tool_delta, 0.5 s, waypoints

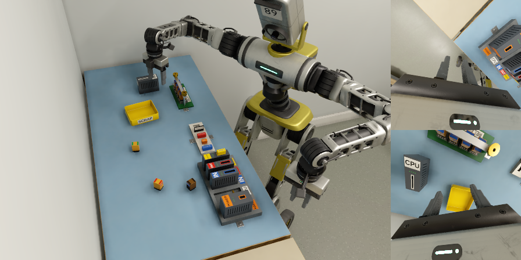R -170 889 1297, 1 100 -1, 78 -1 -62, 66. L 312 860 618, 0 100 0, -76 0 65, 29. Base. Camera 1883, 0 68 73, 100 0 0

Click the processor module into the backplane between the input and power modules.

R545388517501500561500 L500500500 B500500500
